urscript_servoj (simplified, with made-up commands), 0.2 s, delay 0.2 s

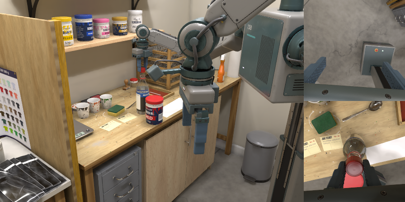R joints 22 58 92 59 -112 -124, 510 -596 1073, 1 0 -100, -81 -58 -1, 33. L joints -19 144 122 130 -47 26, 450 377 1211, 0 0 -100, 0 -100 0, 110. Torso joints 848. Camera 585 890 1511, -8 -92 -39, -100 8 1
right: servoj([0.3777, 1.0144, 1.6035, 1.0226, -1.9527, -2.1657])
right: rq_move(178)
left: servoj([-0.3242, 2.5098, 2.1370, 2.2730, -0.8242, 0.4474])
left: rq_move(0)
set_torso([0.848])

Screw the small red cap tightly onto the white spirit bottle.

right: servoj([0.3689, 1.0005, 1.5979, 1.0102, -1.9479, -2.1706])
right: rq_move(255)
left: servoj([-0.3236, 2.5091, 2.1374, 2.2721, -0.8246, 0.4482])
